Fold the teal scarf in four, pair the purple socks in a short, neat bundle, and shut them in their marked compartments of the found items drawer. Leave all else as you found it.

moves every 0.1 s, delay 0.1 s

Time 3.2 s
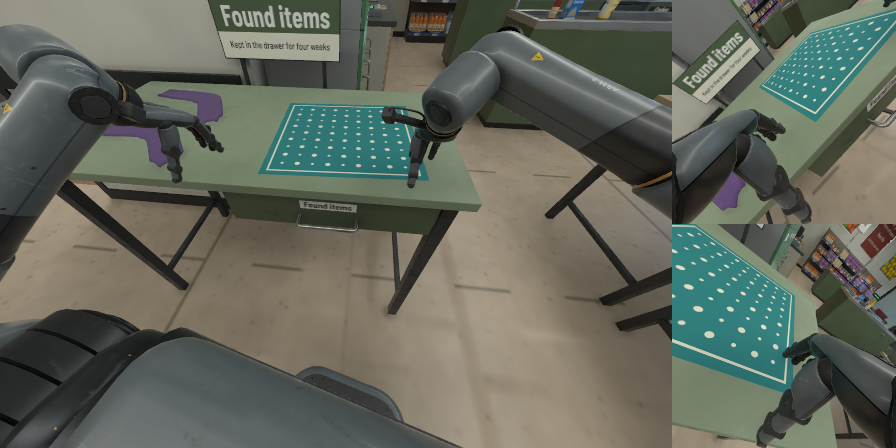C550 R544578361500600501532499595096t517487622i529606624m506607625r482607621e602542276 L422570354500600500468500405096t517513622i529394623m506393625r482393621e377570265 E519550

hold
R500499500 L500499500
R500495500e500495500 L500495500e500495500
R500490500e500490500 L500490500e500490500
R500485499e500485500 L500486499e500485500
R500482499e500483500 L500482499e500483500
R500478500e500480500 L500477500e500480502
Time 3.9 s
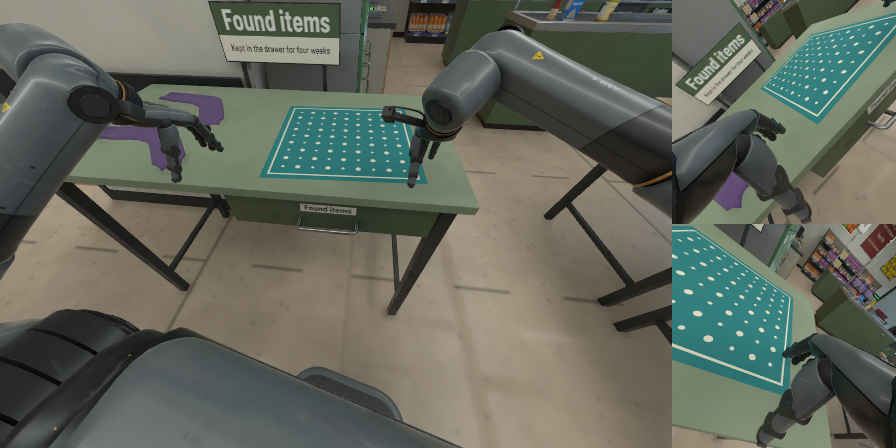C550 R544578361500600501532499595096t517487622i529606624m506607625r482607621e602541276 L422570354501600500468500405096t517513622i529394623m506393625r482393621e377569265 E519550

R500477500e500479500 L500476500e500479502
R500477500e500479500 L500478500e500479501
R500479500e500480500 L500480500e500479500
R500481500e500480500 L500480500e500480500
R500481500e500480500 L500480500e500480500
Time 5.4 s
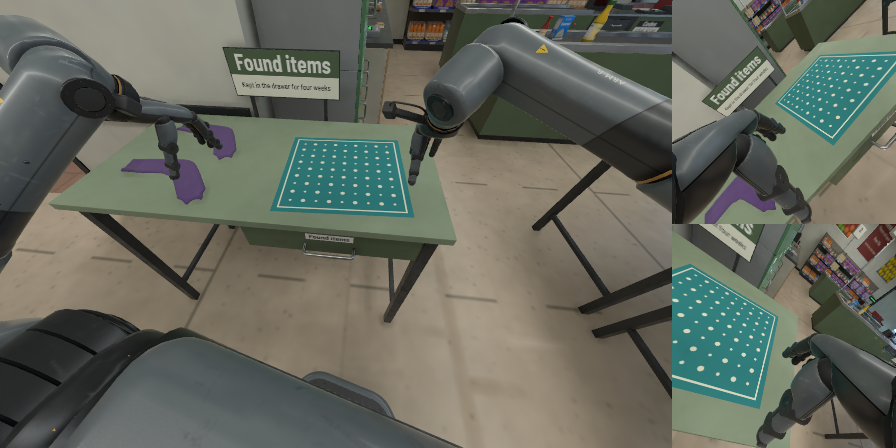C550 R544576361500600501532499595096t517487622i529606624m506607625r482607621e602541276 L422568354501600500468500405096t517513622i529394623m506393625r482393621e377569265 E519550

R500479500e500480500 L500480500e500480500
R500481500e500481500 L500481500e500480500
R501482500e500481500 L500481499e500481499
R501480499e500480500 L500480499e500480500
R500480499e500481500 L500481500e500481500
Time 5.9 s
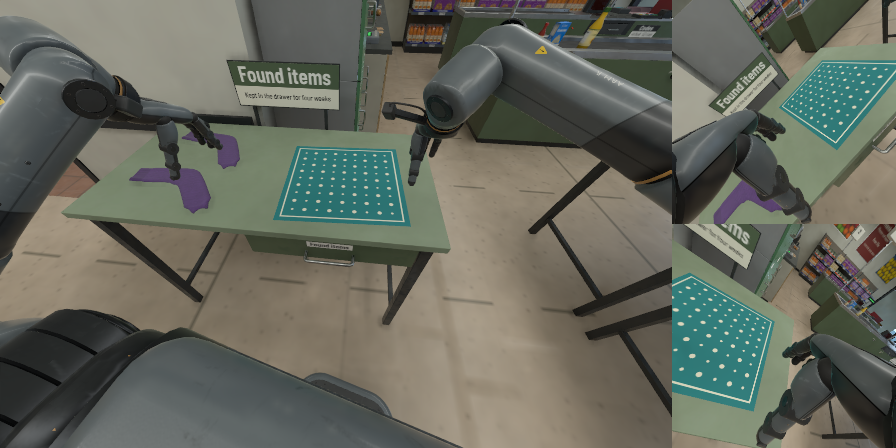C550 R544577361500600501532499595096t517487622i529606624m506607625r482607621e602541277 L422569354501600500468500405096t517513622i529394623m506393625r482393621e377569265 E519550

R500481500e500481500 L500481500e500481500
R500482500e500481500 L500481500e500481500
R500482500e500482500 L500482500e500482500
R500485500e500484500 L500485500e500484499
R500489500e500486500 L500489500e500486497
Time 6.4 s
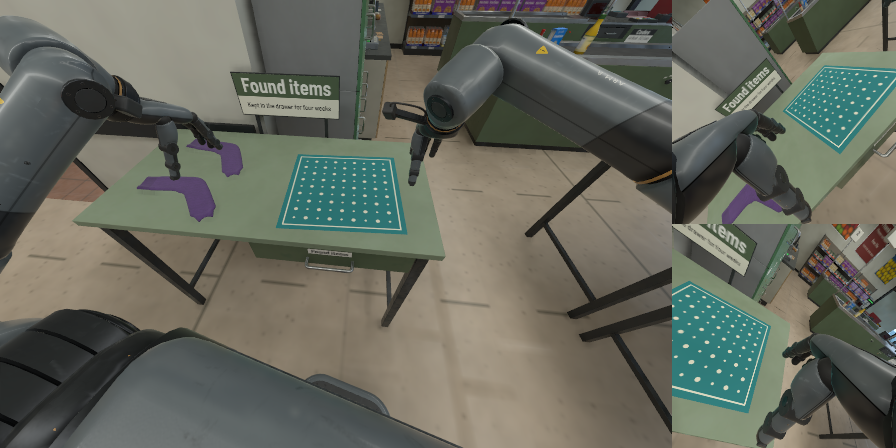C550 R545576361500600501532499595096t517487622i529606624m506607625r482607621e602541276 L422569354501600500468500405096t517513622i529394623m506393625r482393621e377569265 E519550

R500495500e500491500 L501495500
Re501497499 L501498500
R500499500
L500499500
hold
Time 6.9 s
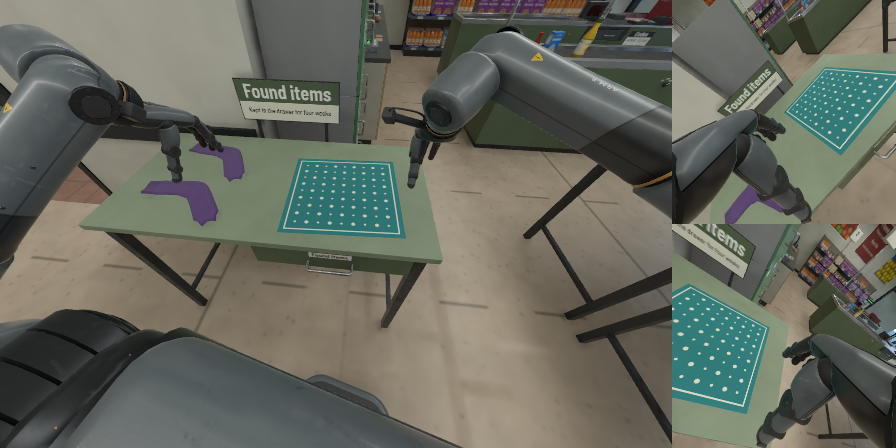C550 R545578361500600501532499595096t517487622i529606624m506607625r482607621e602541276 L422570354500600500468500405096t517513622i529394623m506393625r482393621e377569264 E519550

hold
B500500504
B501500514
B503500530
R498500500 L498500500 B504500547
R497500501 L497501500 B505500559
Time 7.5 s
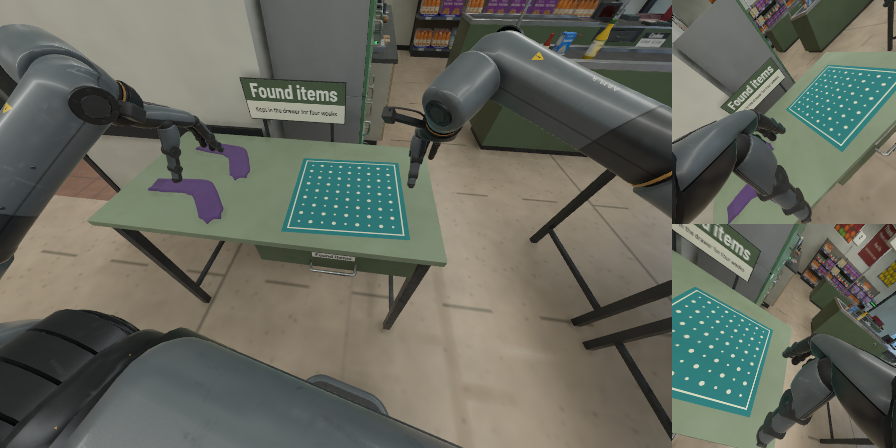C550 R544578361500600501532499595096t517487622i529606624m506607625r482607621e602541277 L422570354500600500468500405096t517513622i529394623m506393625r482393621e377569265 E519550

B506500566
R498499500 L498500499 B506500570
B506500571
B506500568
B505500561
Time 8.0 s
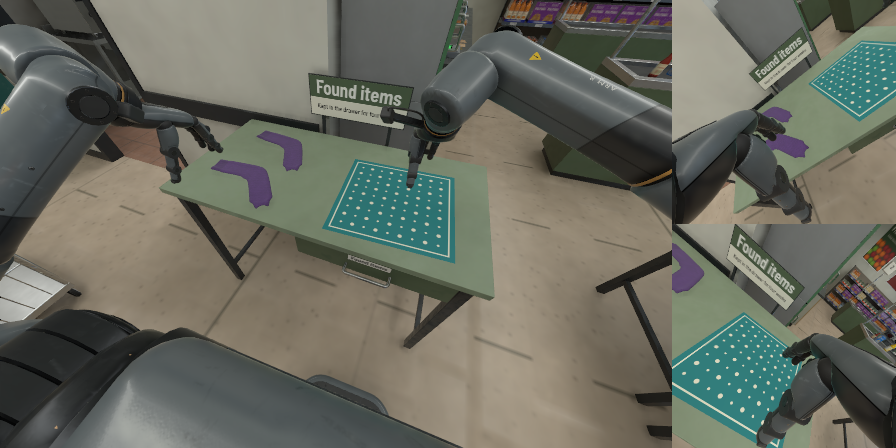C550 R544578361500600501532499595096t517487622i529606623m506607625r482607621e602541277 L422571354501600500468500405096t517513622i529394623m506393625r482393621e378570264 E519550

B504500551
L501499500 B503500538
R502499499 B502500523
B503500507
R503500499 L503499500 B511500499
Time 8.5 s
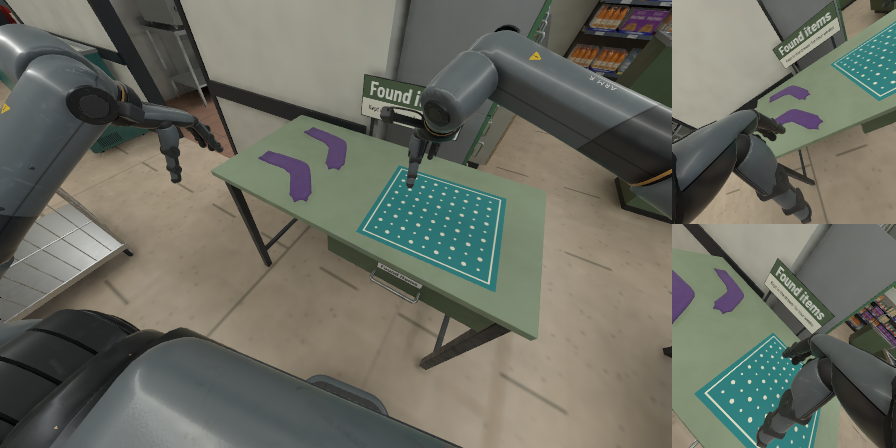C550 R544578361500600501532499595096t517487622i529606623m506607625r482607621e602541277 L422570354501600500468500405096t517513622i529394623m506393625r482393621e378570264 E519550

B525500498
B540500500
B550500501
B556500501
B556500501
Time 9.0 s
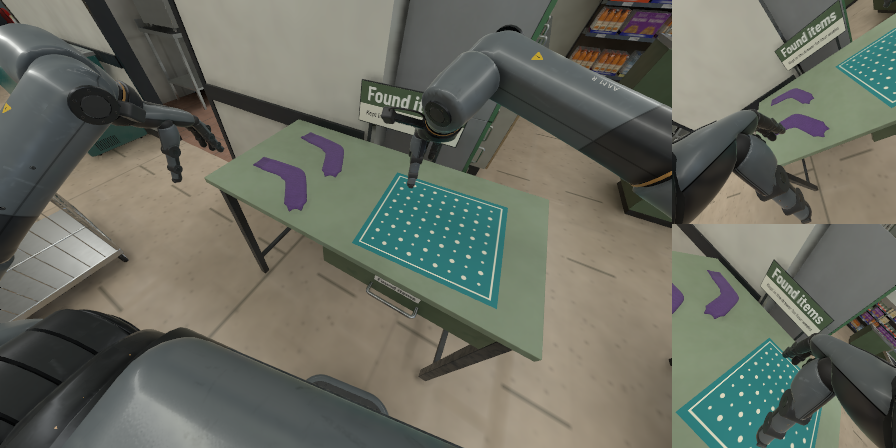C550 R544578361500600501532499595096t517487622i529606623m506607625r482607621e602541277 L422570354501600500468500405096t517513622i529394623m506393625r482393621e378569265 E519550

B551500501
B541500500
B528500500
B513500499
B503500491
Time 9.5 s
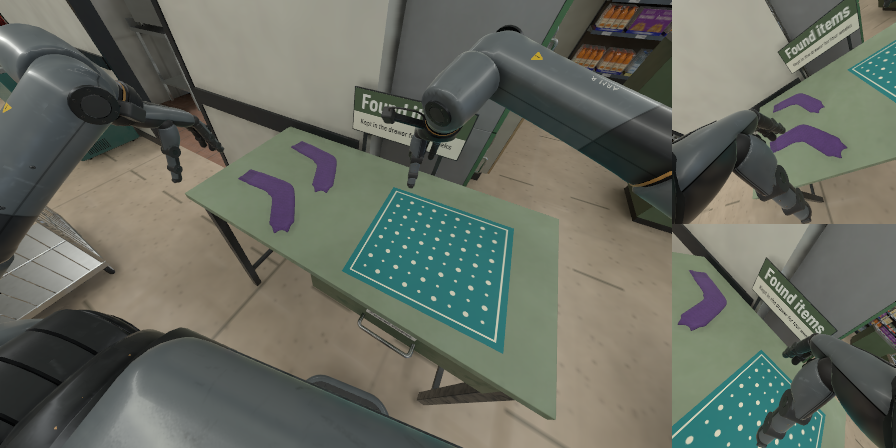C550 R544579361500600500532500595096t517487622i529606623m506607625r482607621e601541275 L422571354500600499468500405096t517513622i529394623m506393625r482393621e377569263 E519550

B501500474
R501498496 L501498497 B503500455
R505501501 B504500442
R506503504 B505500439
L503500502 B505500443
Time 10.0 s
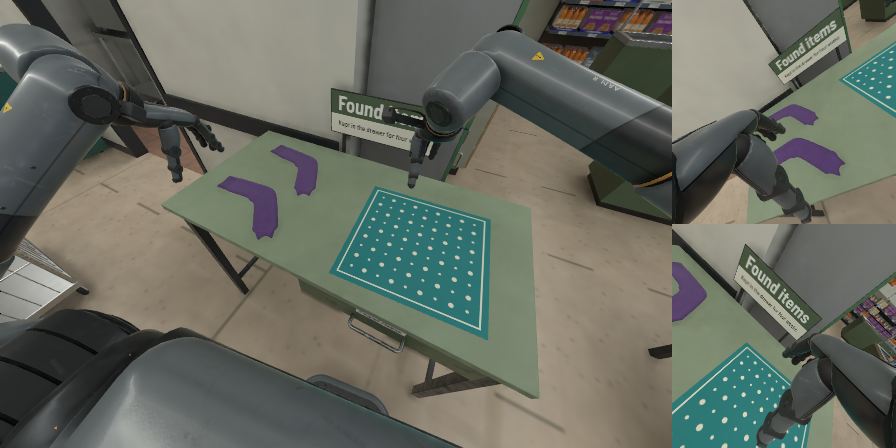C550 R545578361500600501532499595096t517487622i529606623m506607625r482607621e603541277 L423570355501600500468500405096t517513622i529394623m506393625r482393621e378569265 E519550

B504500456
B502500473
L497500497
R496500500 L496501499
R497500501
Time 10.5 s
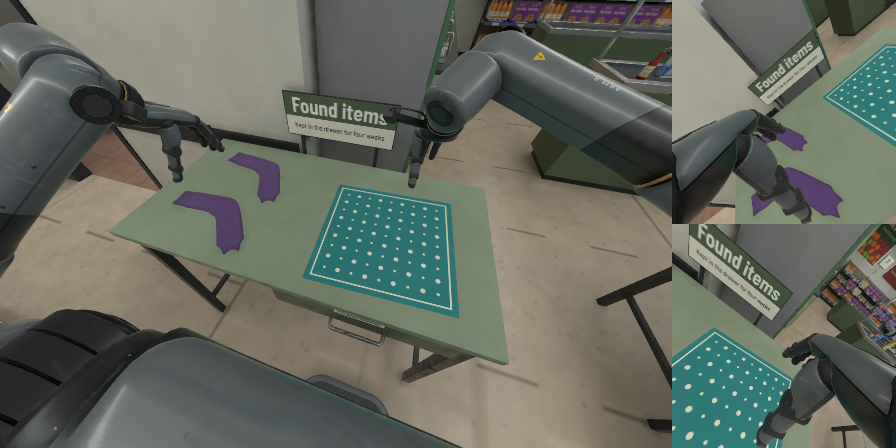C550 R545578361500600501532499595096t517487622i529606623m506607625r482607621e602541276 L423570354500600500468500405096t517513622i529394623m506393625r482393621e377569265 E519550

hold
hold
hold
hold
R500500500
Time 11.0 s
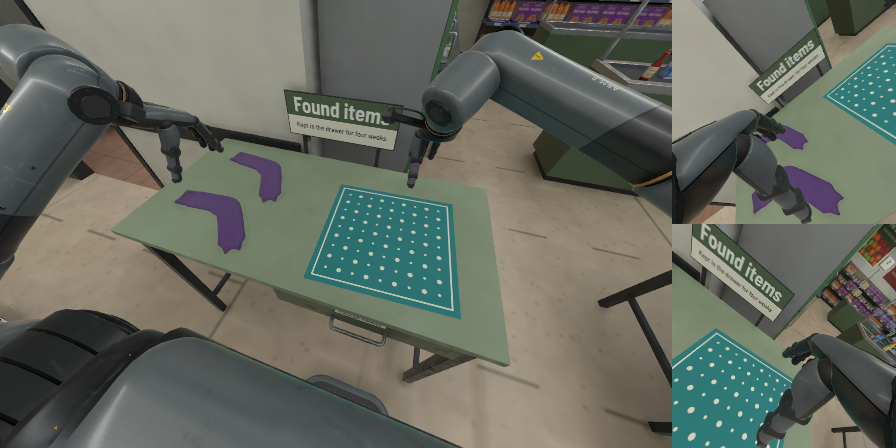C550 R544578361500600501532499595096t517487622i529606623m506607625r482607621e602541276 L422570354500600500468500405096t517513622i529394623m506393625r482393621e377569264 E519550

hold
hold
E495501
E475506
E448512
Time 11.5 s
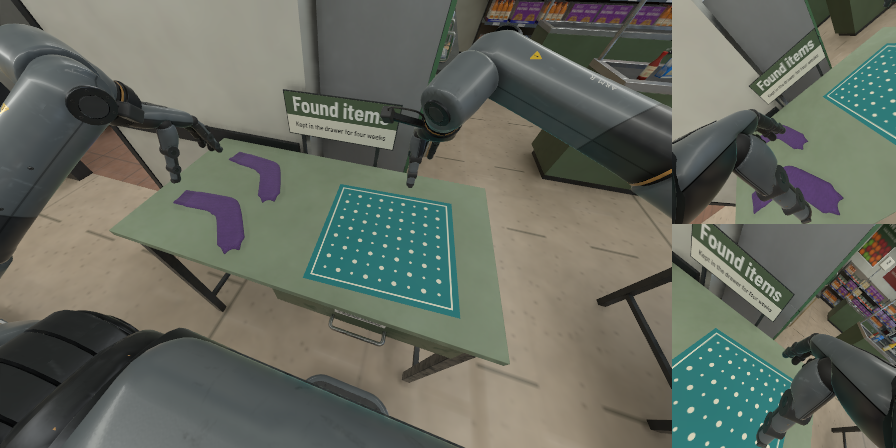C550 R543578362500600501531499595096t517487622i529606623m506607625r482607621e601541278 L421570353501600500469500405096t517513622i529394623m506393625r482393621e377569263 E518550

E430516
E432516
E455510
hold
hold
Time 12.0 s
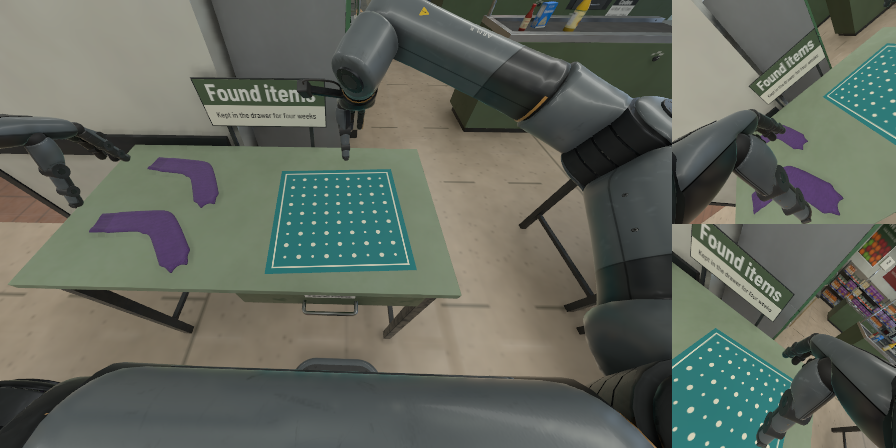C554 R502577370500600501502499600096t517487622i529606623m506607625r482607621e583540307 L388569326501600500499500400096t517513622i529394623m506393625r482393621e373568226 E501554

hold
hold
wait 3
L499504500
L497512500499498500500e502507499
L495523500498496500500e505515500
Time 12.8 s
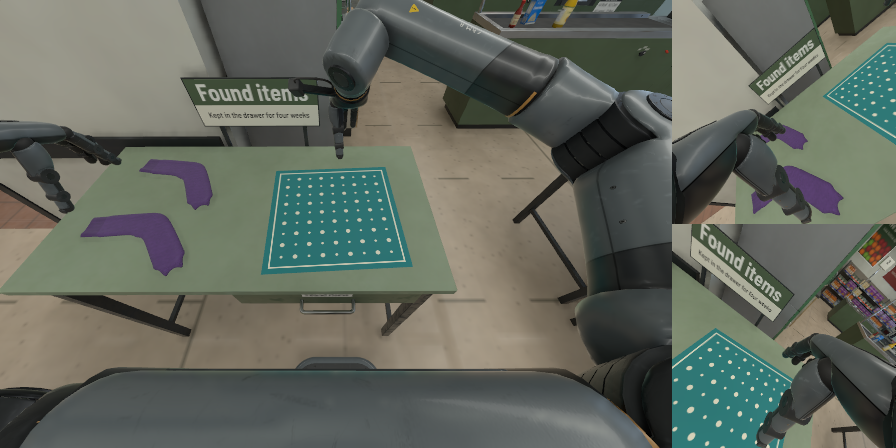C554 R500577370500600501500499600096t517487622i529606623m506607625r482607621e582540309 L386570324501600500501500400096t517513622i529394623m506393625r482393621e373568224 E500554

L495533501497496500500e507521500
L498543501495495500500e509525499
L502552500495495501500e514532499
L509558500495496501500e519537500
L520560500495497501500e522539501
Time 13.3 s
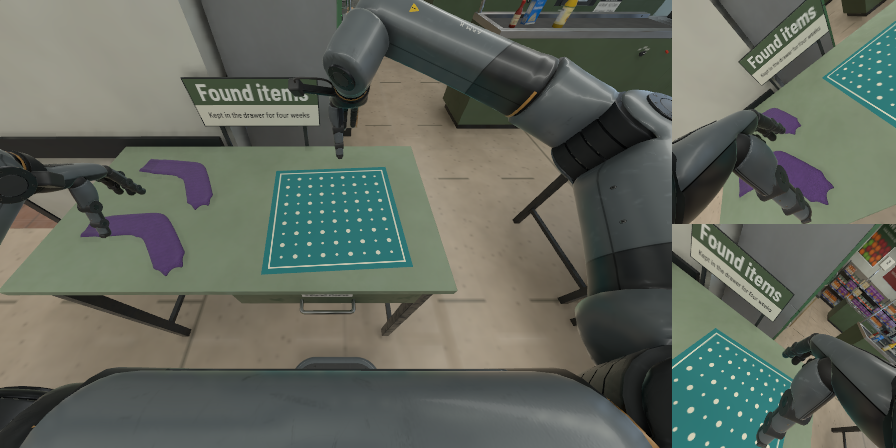C554 R500577370500600501500499600096t517487622i529606623m506607625r482607621e582540308 L386593324501600492510492401096t517513622i529394623m506393625r482393621e378581224 E500554

L531559500495498501500e527540502
L542555501496500501500e531541504
L551547502e534538505
L559538502500503501500e537536506
L563528502501504500500e539531506
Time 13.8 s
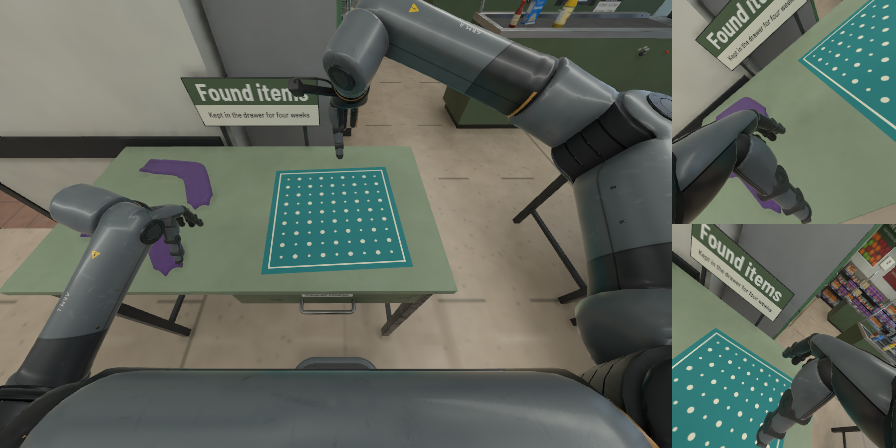C554 R500577370500600501500499600096t517487622i529606623m506607625r482607621e582540308 L407623325499599485511485402096t517513622i529394623m506393625r482393621e393602225 E500554

L563517502503504500500e538526507
L561508502504505499500e536522507
L555501501504504499500e532518507
L548497500504503499500e528513505
L537494500504503498500e522509504
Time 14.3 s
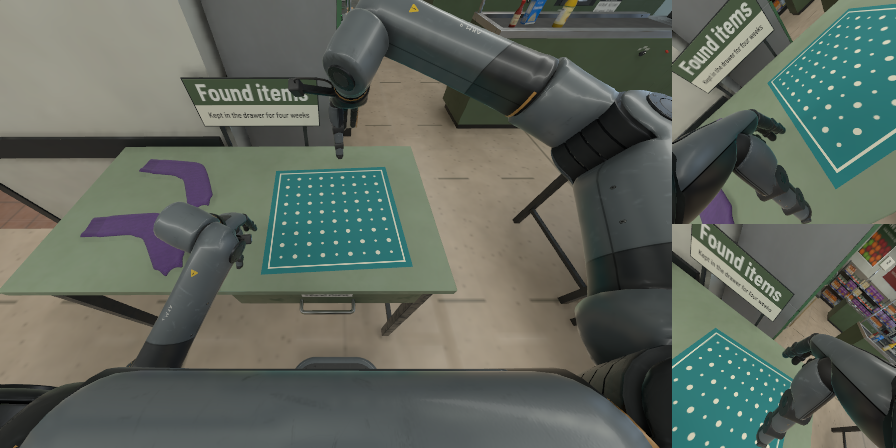C554 R500577370500600501500499600096t517487622i529606623m506607625r482607621e582540308 L440629326499600491503491400096t517513622i529394623m506393625r482393621e413616229 E500554

L525495500503503498500e515506502
L513497500502501499500e509503501
L504498500
L501500500
hold
hold
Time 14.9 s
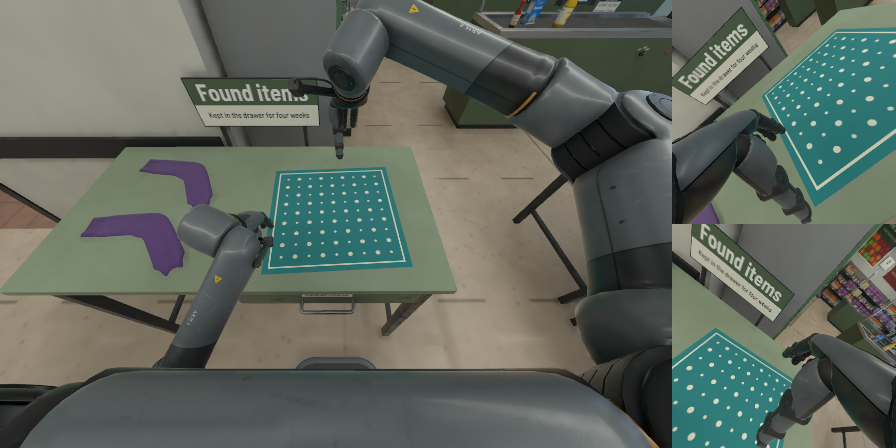C554 R500577370500600501500499600096t517487622i529606623m506607625r482607621e582540308 L449627326500600495501495400096t517513622i529394623m506393625r482393621e420619231 E500554

hold
R499500498499500501500
R496502496498500503500
R493505492496501506500
R490507488493502510500
R487508483491502513500e504509499
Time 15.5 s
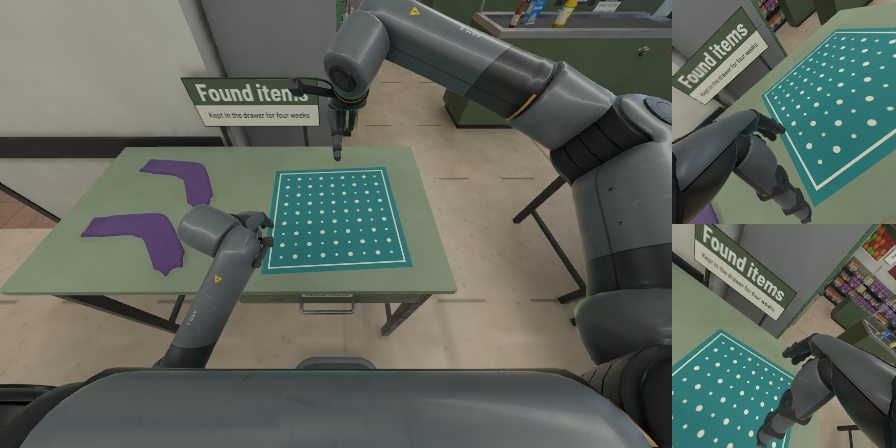C554 R498578368495600498500503600096t517487622i529606623m506607625r482607621e582541308 L449627326500600495501495400096t517513622i529394623m506393625r482393621e420619231 E500554

R484507480489503516500e506511498
R481506476486504519500e507513497
R479503472483506522500e507517496
R478499470479507524500e509519495 Le500500500
R478494468476509526500e509519494
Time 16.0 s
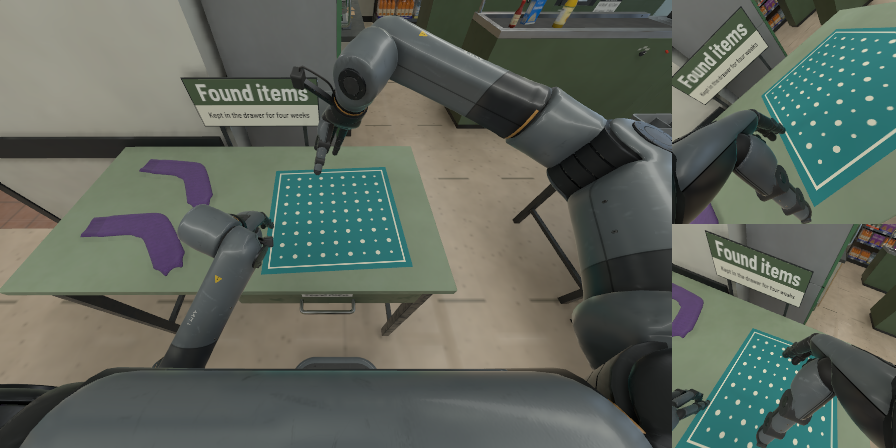C554 R488581356463590476503527596096t517487622i529606623m506607625r482607621e586549307 L449627326500600495501495400096t517513622i529394623m506393625r482393621e420619230 E500554

R480488468473511527500e511522492
R483481470470512529500e511525490
R486473473466514530500e512526488
R491467478461515530500e512526486
R497462485457516530500e514527483
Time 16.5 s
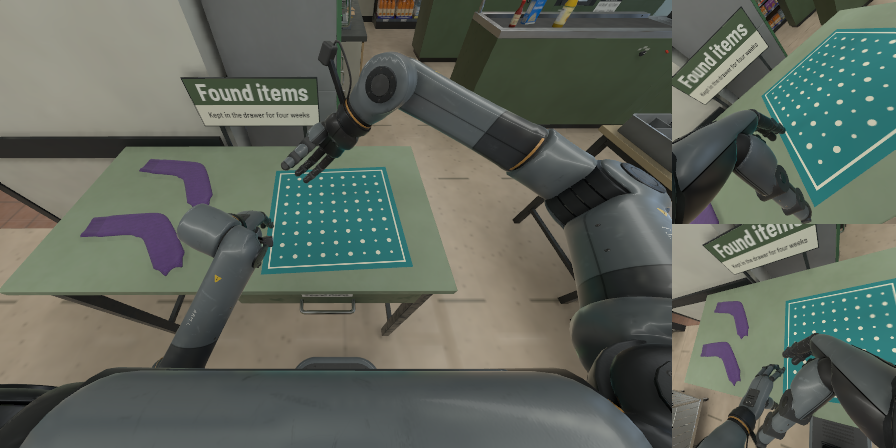C554 R476571338420538454495572569096t517487622i529606623m506607625r482607621e591560302 L449627326500600495501495400096t517513622i529394623m506393625r482393621e420619231 E500554

R505458493454516530500e513528481
R514458502451516529500e513528479
R517461513451517530500e511528478
R512467524456520530500e504530481
R509474532460522529500e497531484
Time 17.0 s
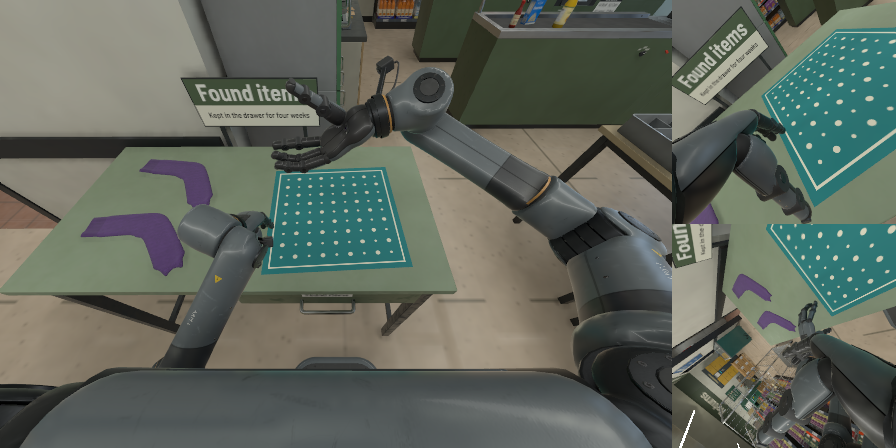C554 R479547338410458486458591500096t517487622i529606623m506607625r482607621e598574292 L449627326500600495501495400096t517513622i529394623m506393625r482393621e420619231 E500554

R513482536459523529500e495532483
R522491538457522530500e495532481
R532501539456522531500
R539512538456521531500
R542523534456520531500
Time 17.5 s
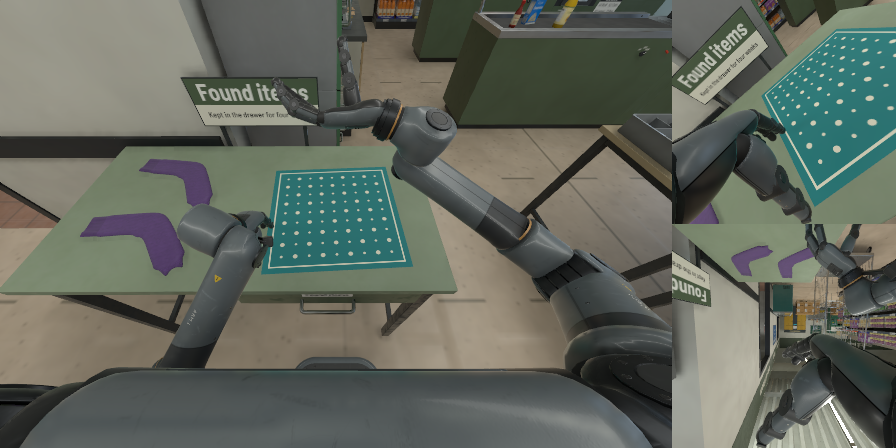C554 R491538360453438563412539472096t517487622i529606623m506607625r482607621e597590283 L449627326500600495501495400096t517513622i529394623m506393625r482393621e420619231 E500554

R544534528456520531500
R546544522456520532500
R545552514457520532500e491523473
R543558505458520531500
R540559496461521529500e491518473
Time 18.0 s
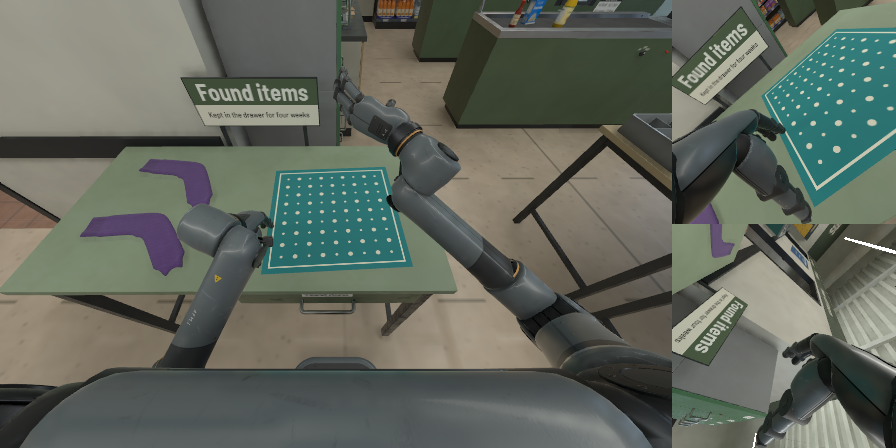C554 R517560376506499600405469505096t517487622i529606623m506607625r482607621e593603269 L449627326500600495501495400096t517513622i529394623m506393625r482393621e420619231 E500554

R536561487462521527500e490517474
R531558480465520525500e491515475
R527556474467520523500e491513476
R523552470468520521500e491511477
R519548466470520519500e491509479
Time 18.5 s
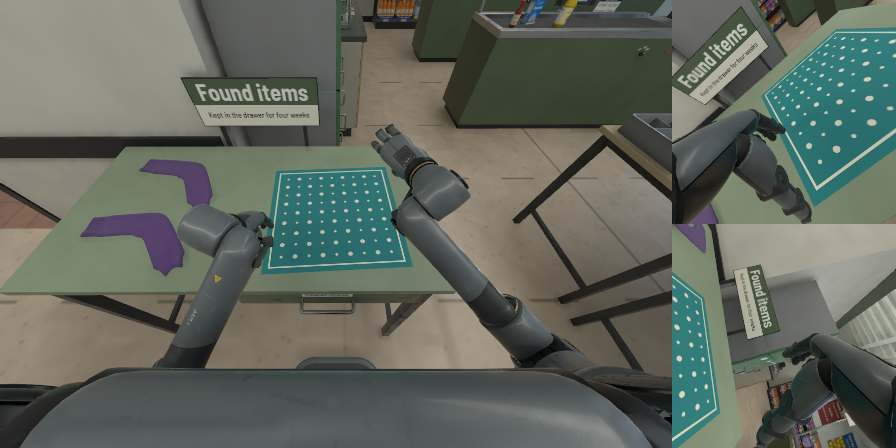C554 R536594367520569570441452565096t517487622i529606623m506607625r482607621e589612255 L449627326500600495501495400096t517513622i529394623m506393625r482393621e420619231 E500554

R516542465473518516500e492508480
R513536465476517513500e492507482
R511531465478516511500e492505484
R509525468480514509500e494504486
R507520471483512507500e494503489
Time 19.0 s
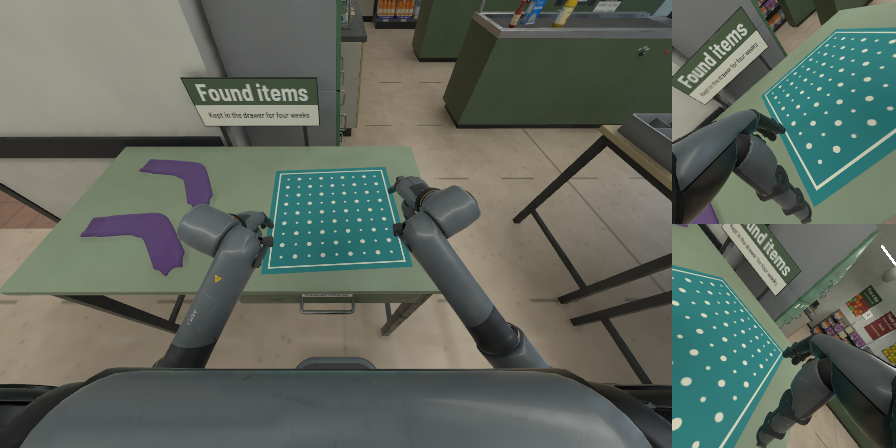C554 R544618347510597523479479596096t517487622i529606623m506607625r482607621e585616243 L449627326500600495501495400096t517513622i529394623m506393625r482393621e420619231 E500554

R505516475486510506500e495503490
R504512480489508504500e496502492
R503509484491506503500e497501495
R501506489494504502500
R501503495497502501500
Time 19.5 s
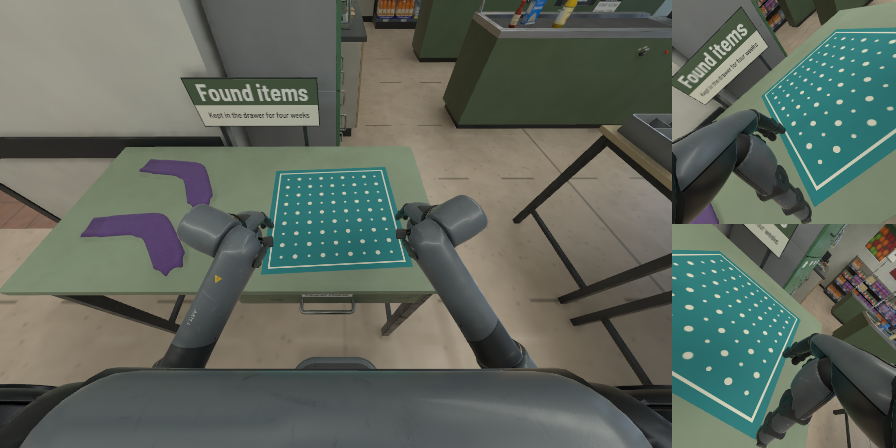C554 R546626333501600498498502600096t517487622i529606623m506607625r482607621e582617237 L449627326500600495501495400096t517513622i529394623m506393625r482393621e420619231 E500554

hold
R500500500
hold
hold
R500508492499500500500t500503501i500497501m500496500r500496500 L500508492499501500500t500497501i500503501m500504500r500504500
R500516484497500500500t500509502i499491501m500490500r501491500 L500516484498501500500t500491502i499509501m500509500r501510500
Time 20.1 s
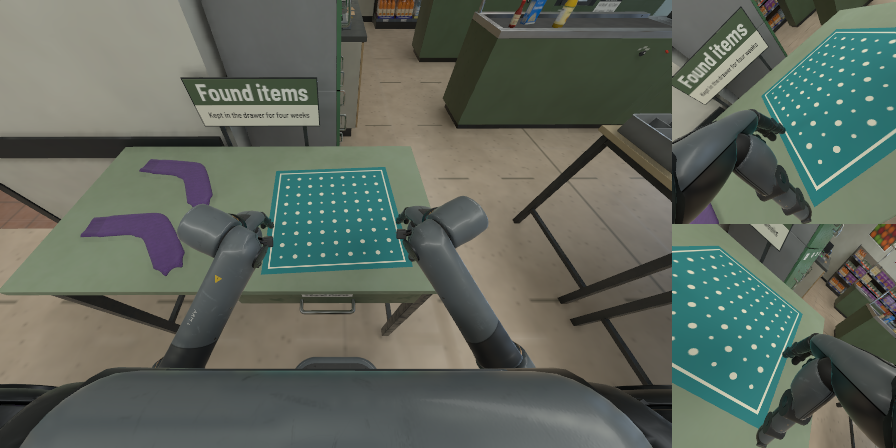C554 R547627332500600495499505600096t517487622i529606623m506607625r482607621e582617237 L449627326500600495501495400096t517513622i529394623m506393625r482393621e420619231 E500554

R500518482497500500500t500511501i499489501m500488500r501488500 L499518481498500500500t500489501i499511501m500512500r501512500
R500515484498500500500t500511501i499488500m500488500r501488500 L499515484498500500500t500489501i499512500m500512500r501512500
R499509491t500511500i499489500m500488500r501488500 L500510491t500489500i499511500m500512500r501512500
Rt500512500i499488500m500488500r501488500 Lt500489500i499512500m500512500r501512500
Rt500511500i500495500m500494500r500495500 Lt500489500i500505500m500506500r500505500
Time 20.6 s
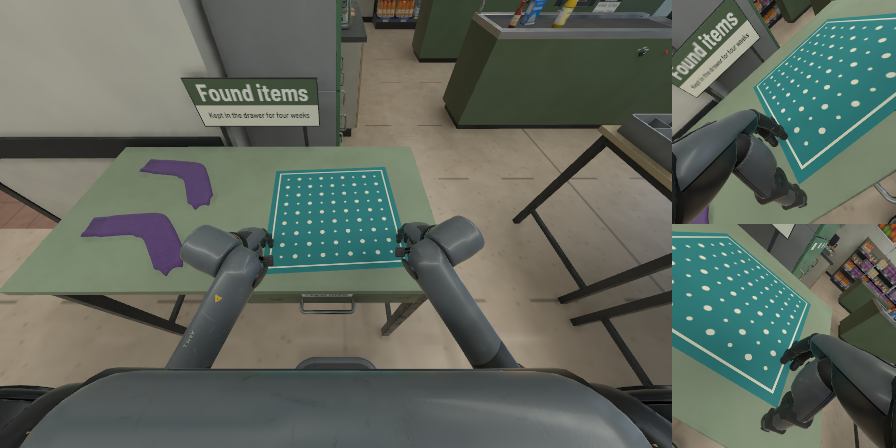C554 R547635324500600491499509600073t517501624i528590625m506591625r483591621e582617228 L449635319500600491500491400072t517499624i528410625m506409625r484410621e420617221 E500554

Rt500504500i500495500m500495500r500495500 Lt500496500i500504500m500505500r500505500
Rt500503500i500497500m500497500r500497500 Lt500497500i500503500m500504500
Ri500498500m500499500 Lt500499500i500502500m500501500
Rt500511499i500494499m500497499 Lt500489499i500506499m500503499
R501505500t500501500i500499500m500499500 L501505500t500499500i500501500m500501500
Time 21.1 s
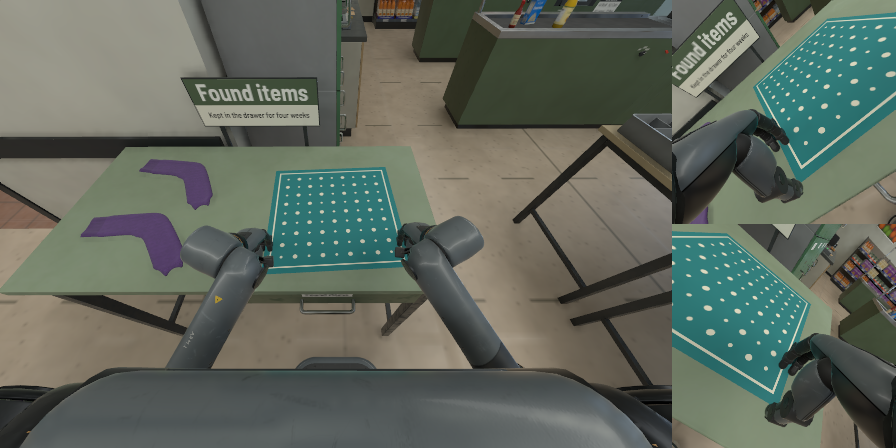C554 R546635324500600491499509600054t517511624i527582625m506582625r484582621e582617228 L449635319500600491500491400054t517489624i527418625m506418625r484418621e420617220 E500554

R501513500t500505500i500497500m500497500 L501513499t500496500i500503500m500503500
R502517500t500496500i500502500m500500501 L501517497t500504500i500498500m500500501
R501515500 L501514498
R500512500i500502500m500501500 L501512499m500499500
R500511500500501500500 L500511499
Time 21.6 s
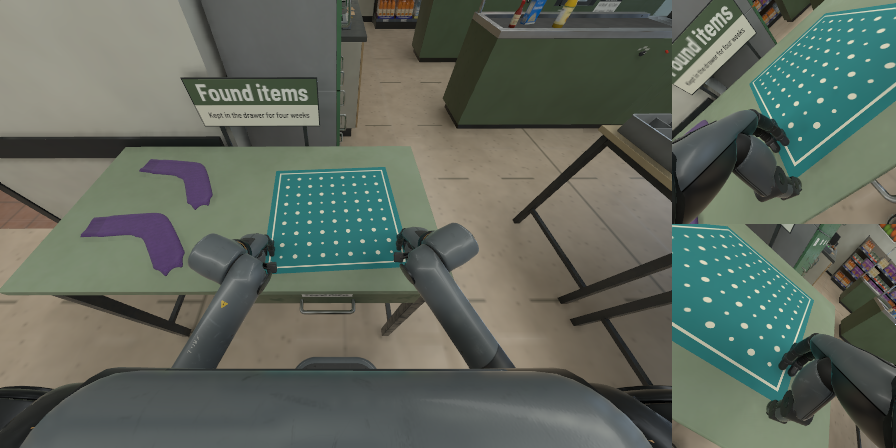C554 R547641324500600491499509600050t517514624i527580624m506581625r484582621e582616226 L450641318500600491500491400050t517487624i527420624m506419625r484418621e420617217 E500554

R500510500 L500510500
R500510499 L500509500
R500507499 L500506500
L500503500
R500503500
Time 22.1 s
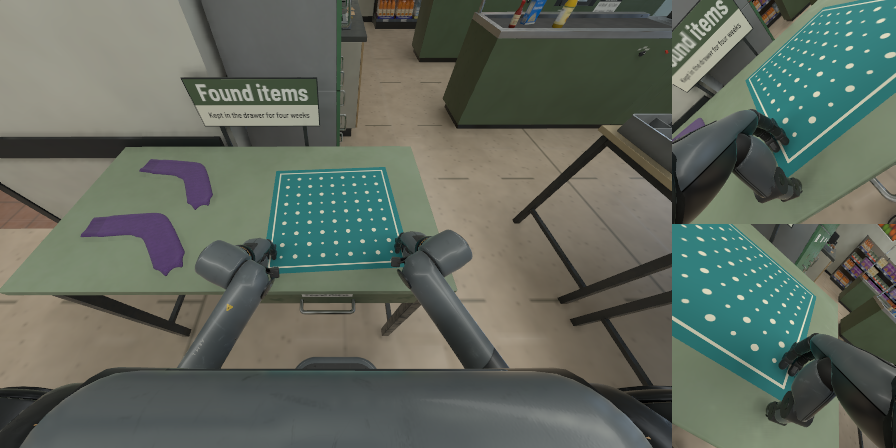C554 R547645324500600492500508600052t517513623i527581624m506581624r484582621e582616224 L450646318500600491500491400052t517488624i527419624m506419625r484418621e420616216 E500554

hold
hold
L500502500
L500503500
Ri500501501m500501501 L500503500
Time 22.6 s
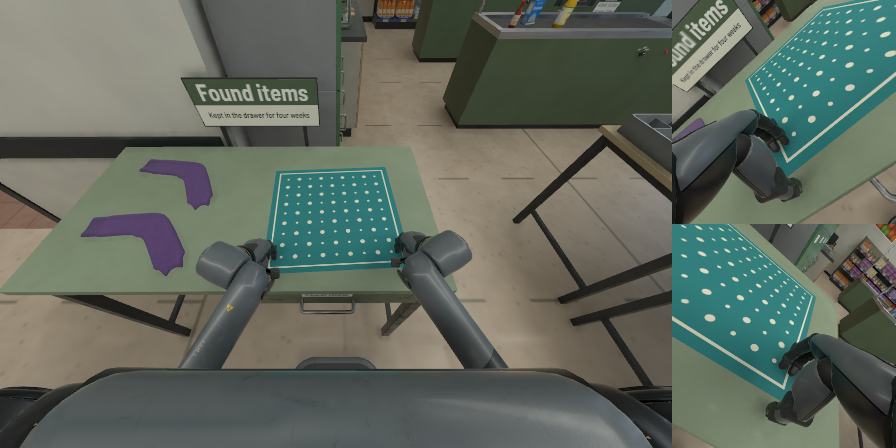C554 R547646325500600492500508600051t517513623i527580624m506580624r484582621e582616224 L450647318500600492500492400052t517488624i527419624m506419624r484418621e420616216 E500554

hold
hold
Ri500502500m500502500 Li500500501e490497503
Le473492509
Lm500499501e462487513
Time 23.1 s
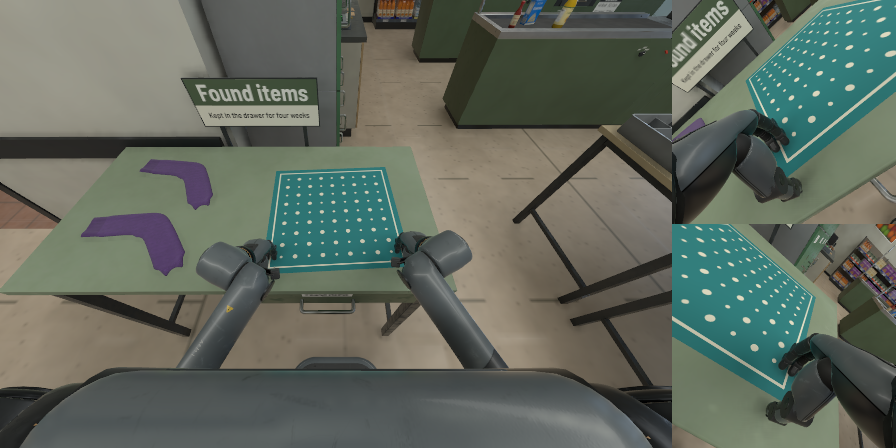C554 R547645325500600492500508600051t517513623i527580625m506581625r484582621e582616224 L450647318500600492500492400052t517488624i527419625m506419624r484418621e418616216 E500554

L500503500i500499500e460483516
Le462481517
Le464479519
L501503500m500499500e466477520
Le469475521
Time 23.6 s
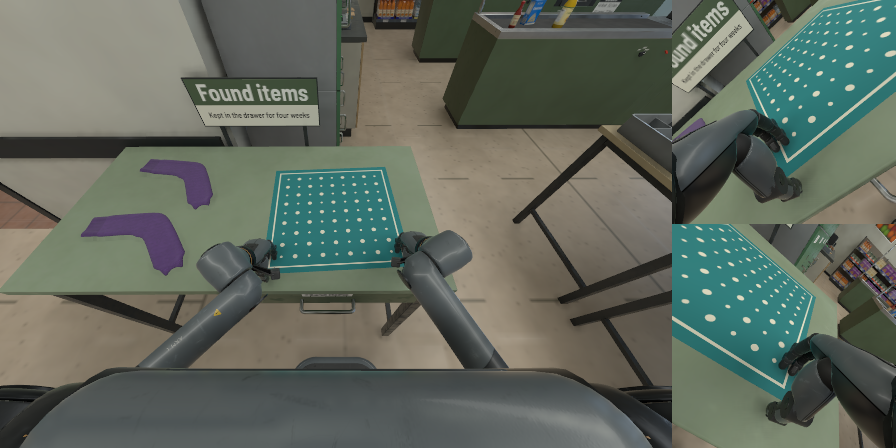C554 R547645325500600492500508600052t517513623i527581625m506582624r484582621e582616224 L450646318500600493500493400052t517488623i527419625m506419625r484418621e398607224 E500554

Ri500502500m500500501 Le471474522
Le474473523
L500504499e477473523
Re510496504 L499504499498500500500e483478518
Re525490508 Le492489509
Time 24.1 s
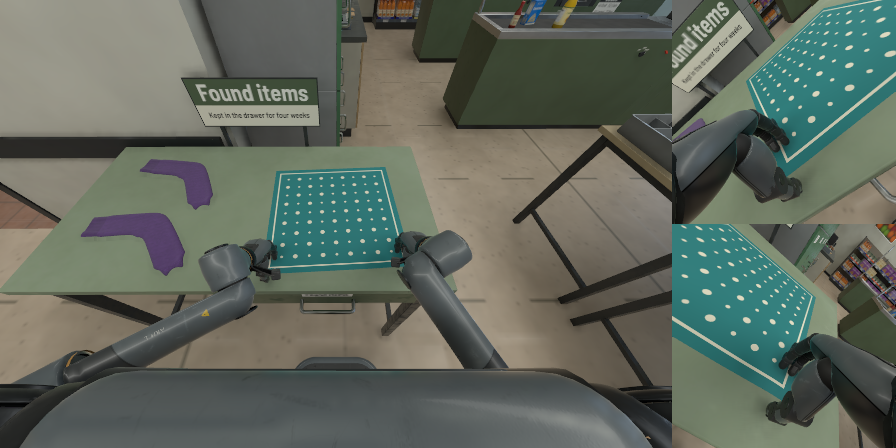C554 R547645325500600492500508600052t517513623i527581625m506581625r484582621e582616224 L450646318500600493500493400052t517488623i527419625m506419625r484418621e384593235 E500554

Rm500501500e533484512
Re535482514
Re533480515
Ri500501500e532478516
R500504500e530476518
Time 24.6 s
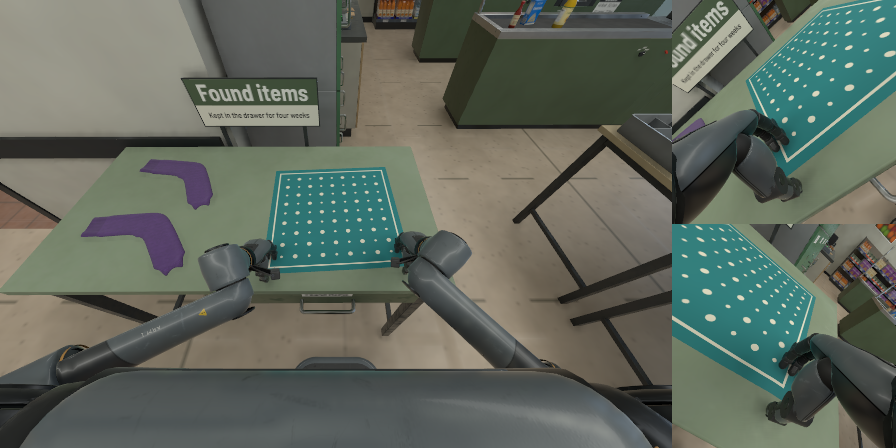C554 R547645325500600492500508600052t517513623i527582625m506581625r484582621e597608230 L450646318500600493500493400052t517488623i527419625m506419625r484418621e382590237 E500554

R501504499e527475518
R501504494e520480509 L499504495
R500503486e511488495 L499504489499500500500
R499503478499500500500i500499500 L498504483500500500500
R498504473500500500500i500498500 L497504480501500500500m500501500
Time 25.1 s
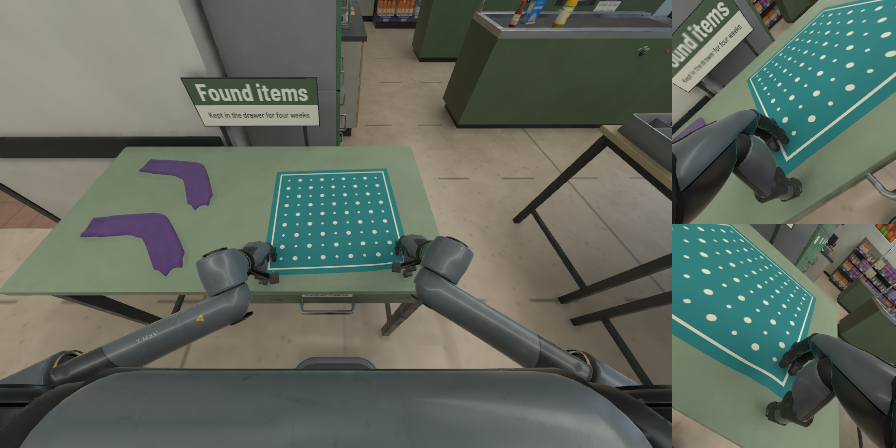C554 R547645321500600493500507600053t517513623i527583625m506582624r484582621e609598234 L450646315500600493500493400053t517488623i527418625m506418625r484418621e381589235 E500554

R498504472502500500500m500499501 L496505480502500500500i500502500
R498505472503500500500i500498500 L497505481503500500500
R498505476506500500500i500498500 L497506483505500500500
R499506480510500500500i500499500 L497507486509499500500i500502500
R500507485513500500500m500499500 L498508488513499500500i500502500
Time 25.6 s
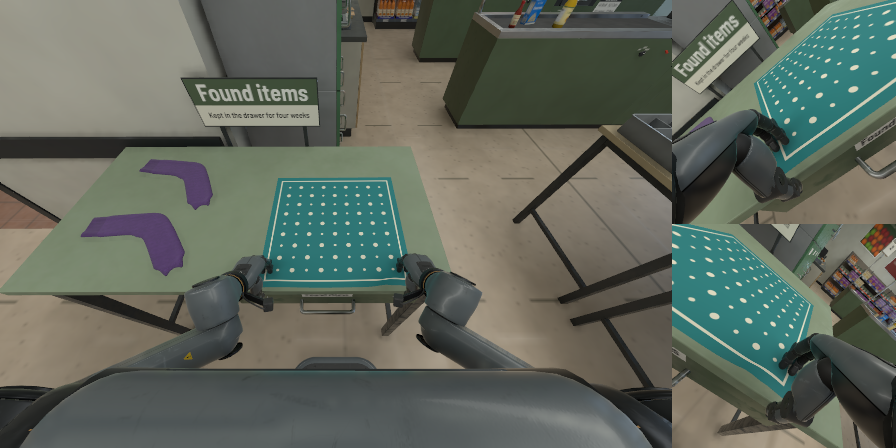C554 R546646308500600503500497600052t517513623i527581625m506582625r484582621e610594220 L448647307500600503500503400052t517488623i527418625m506419624r484418621e380585224 E500554

R500508489516500500500m500498500 L499508490516500500500e508499469
R500509491517501501500e488494466 L499509491517500500500e511500470
R500508492517501501500 L500509492517500500500
R500508492517500500500e485495472 L500508492517500500500m500502501
R500508492518500500500e488496479 L500508492517500499500i500499500m500503500
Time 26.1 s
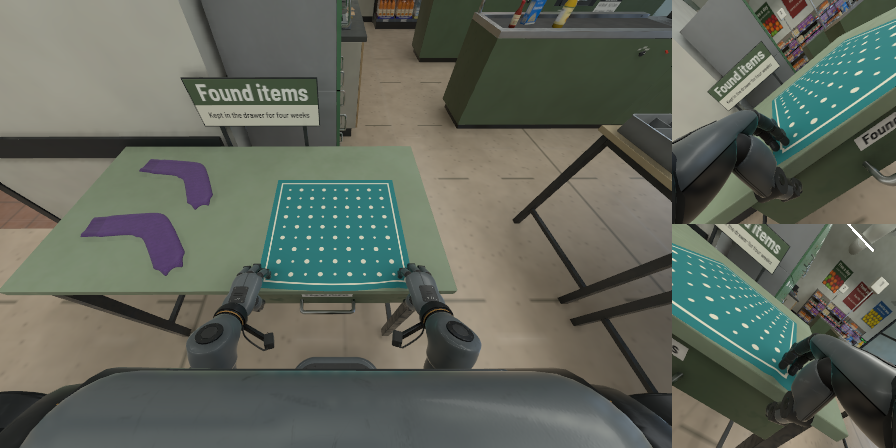C554 R546649304500594534501466594052t517513623i527581625m506582625r484582621e604590201 L448650303499594535500535406052t517488623i527420625m506417625r484418621e385584207 E500554

R500509492518500500500 L500509492517500499500m500503500
R500509493517500500500m500498499 L500509493517500500500m500503500
R500509493517499500500 L499509493517500500500
R501508494518499500500m500497499 L499509493518500499500m500504500
R501508494517500501500m500497500 L500509494517501499500i500501500e500509512
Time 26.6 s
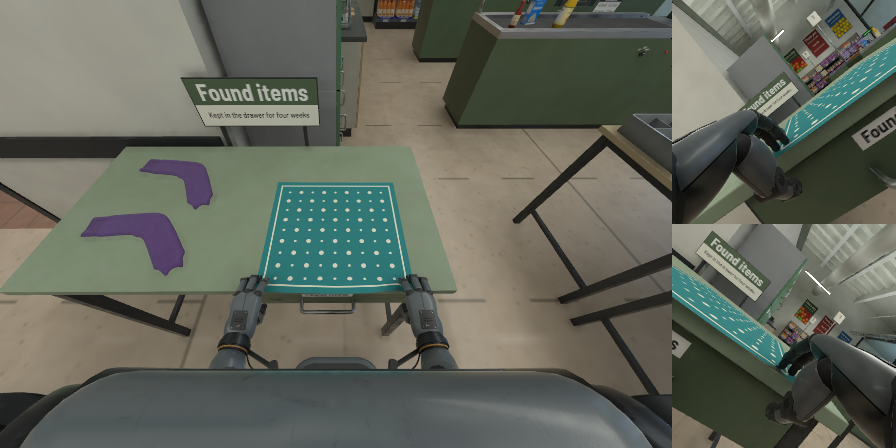C554 R546652301501577563500437577053t517513623i527582625m506582624r484582621e601589196 L448653300499577564500564423053t517488623i527418625m506417625r484418621e390586201 E500554

R500507494517500501500 L500508494516501499500e501511513
R499506495514500500500 L500507495514500500500i500502500m500505499e504512509
R500505497510500500500 L500505496510500500500
R500503498506499500500m500496500 L500504497506500499500
R500502499 Li500502500m500505499
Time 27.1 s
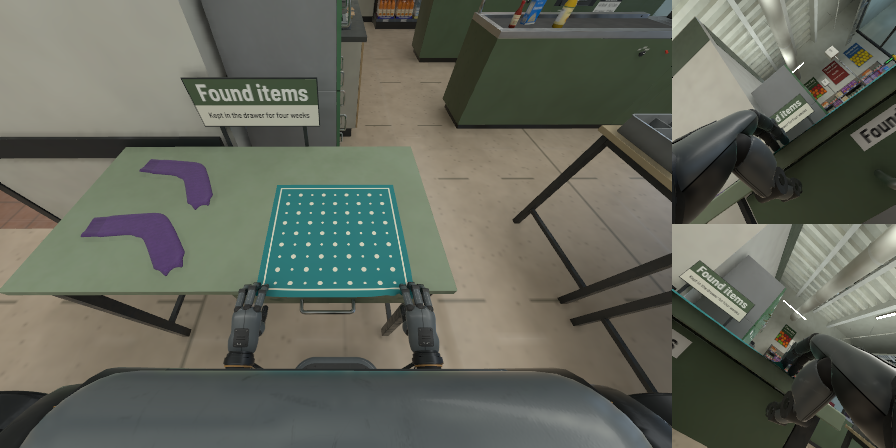C554 R546654299500558581500419558053t517513623i527582625m506582625r484582621e601593201 L448655298500558582500582442053t517488623i527418625m506418625r484418621e391592206 E500554

R500499501 L500499501
R500494504i500498500m500496499 L500494503i500503500
R500492507i500499500 L500493507m500504499
R500494510m500501500 L500495511i500499500m500500499
R500497509i500501500m500502500 L500497509m500497500
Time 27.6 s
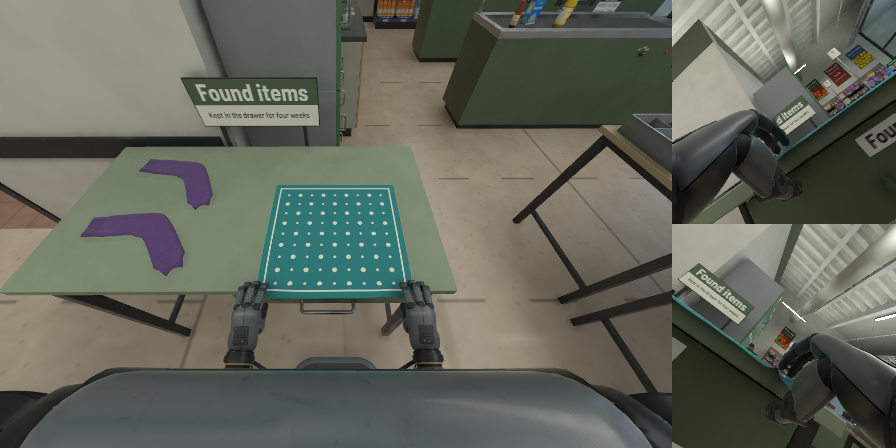C554 R546652301500558581500419558050t517513623i527580625m506578624r484582621e602593201 L448653300500557582500582443049t517488623i526421625m506423624r484418621e391592206 E500554

Rm500502500 Lm500496501
hold
Rm500501500
hold
hold
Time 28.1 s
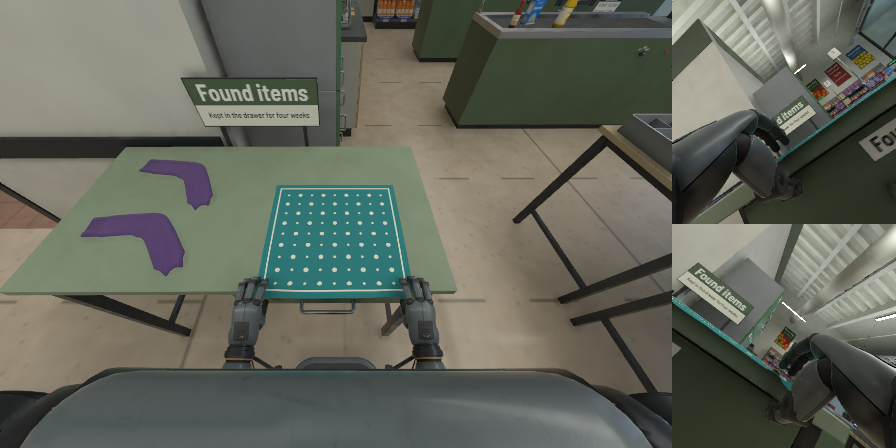C554 R546652302500558581500419558052t517513623i527581625m506581624r484582621e602594202 L448653301500557582500582443052t517488624i527419625m506419625r484418621e391592207 E500554

R501500500t500504500i500496500m500496500r500496500 L500500500t500496500i500504500m500504500r500504500
R501499499t500505500i500495500r500495500 L500499499t500495500i500505500m500505500r500505500
R500498499m500496500r500495500 L500498499t500495500i500505500m500505500r500505500
R500497499t500504500i500495500m500496500r500495500 L500497499t500496500i500505500m500505500r500505500
R500497499t500504500i500495500m500496500r500495500 L500497499t500496500i500505500m500505500r500505500
R500498499i500495500m500496500r500495500 L500498499t500496500i499505500m500505500r500505500
